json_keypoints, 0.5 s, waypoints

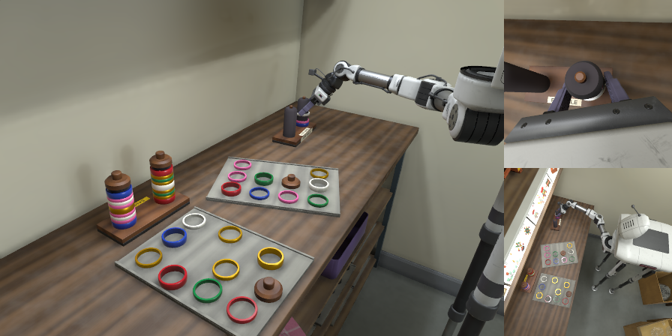R 859 -398 86, 60 22 -77, 34 -94 -1, 58. Base. Camera 241 943 588, 48 -74 -47, -83 -55 3
{"arm": {"points": [786.8, -424.9, 178.3, 845.3, -361.4, 86.2, 872.1, -434.7, 85.8]}, "base": [0.0, 0.0, 0.000]}

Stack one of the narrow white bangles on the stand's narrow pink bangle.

{"arm": {"points": [786.9, -424.2, 158.0, 845.9, -362.4, 65.9, 871.5, -432.6, 65.5]}, "base": [-0.1, 0.1, 0.000]}
